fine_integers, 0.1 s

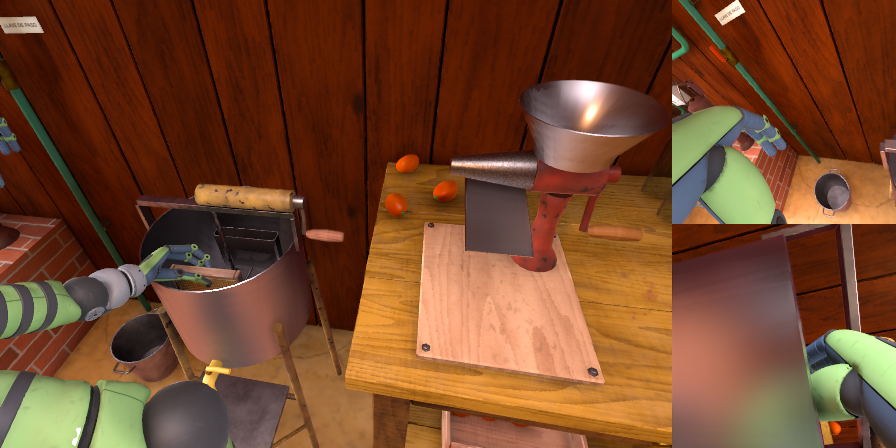R 453 -311 791, -8 -75 -66, 90 -34 26, 20, tips 16 26 147, 24 61 145, 7 62 144. L 569 -68 1112, 0 0 -100, -100 0 0, 118, tips 15 27 141, 23 -110 144, 6 -110 144. Camera -238 -352 1440, 70 -30 -65, -44 -89 -6
45284,-31127,79128,20365,12493,-6654,2033,1550,2632,14739,2422,6083,14451,675,6247,14449,56897,-6799,111175,22210,-22204,-34,11810,1512,2747,14094,2315,-11017,14383,612,-11028,14370

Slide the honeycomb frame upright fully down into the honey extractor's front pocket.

45234,-31170,79050,20360,12509,-6652,1830,1546,2575,14688,2364,6140,14454,669,6302,14502,56900,-6806,111174,22211,-22210,-21,11810,1512,2746,14094,2315,-11017,14383,612,-11028,14370
